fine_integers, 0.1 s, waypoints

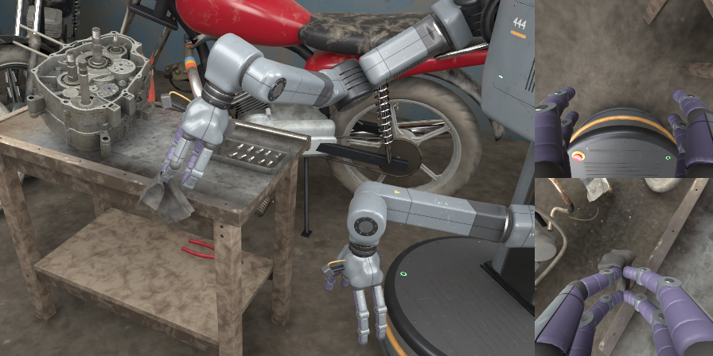R 819 -135 722, 46 -5 -89, -21 -98 -6, 0, tips 22 -9 177, 22 7 175, -22 5 176, -22 -7 175. L 452 5 375, 0 0 -100, 0 -100 0, 151, tips 22 88 176, 22 -88 176, -22 -88 176, -22 88 176. Camera 943 741 1248, -29 -80 -52, -94 33 2
81902,-13538,72233,-30266,3501,-7477,0,2239,-943,17720,2211,715,17524,-2211,526,17569,-2211,-738,17546,45233,468,37538,-31415,-6,5,15130,2211,8761,17588,2211,-8769,17584,-2211,-8769,17584,-2211,8770,17584

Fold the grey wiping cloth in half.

81124,-15035,71778,-30226,3934,-6805,18,2210,1719,16346,2211,-2544,15647,-2211,-2650,15624,-2211,2432,15657,45200,546,37451,-31414,-7,3,15130,2211,8762,17588,2211,-8770,17584,-2211,-8770,17584,-2211,8771,17584
